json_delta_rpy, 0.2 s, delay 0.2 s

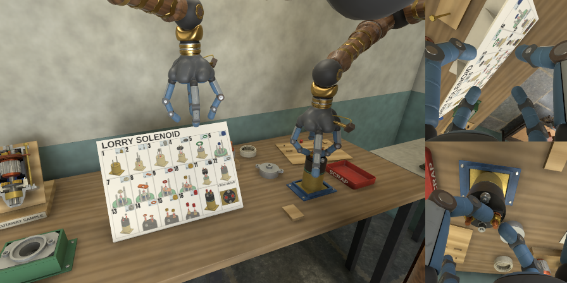R 406 -8 149, 0 0 -100, 59 81 0, 19, tips 0 -19 163, 141 0 162, 0 19 162, -136 0 166. L 505 385 319, 0 0 -100, -17 -99 0, 83, tips 0 51 179, 52 0 179, 0 -51 178, -52 0 179. Base. Camera -191 553 569, 86 -28 -43, -32 -95 -3

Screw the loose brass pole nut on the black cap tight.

{"right": {"rotation": {"roll": 0.0, "pitch": 0.0, "yaw": -10.2}, "grip": 0.05, "thumb": {"thumb_x": 0.0, "thumb_y": -1.9, "thumb_z": 0.1}, "middle": {"middle_x": 0.0, "middle_y": -2.6, "middle_z": -0.8}}}
